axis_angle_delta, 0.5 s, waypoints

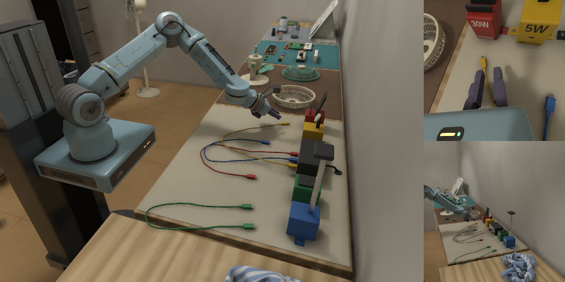R 634 359 62, 76 31 -57, 38 -92 1, 18. Base. Camera 718 -631 608, -28 78 -56, 95 32 -2

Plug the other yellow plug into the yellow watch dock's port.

position: -0.5 2.1 -0.1; rotation: 0.11 -0.16 0.98 0.4
base: 0.0 0.0 0.0
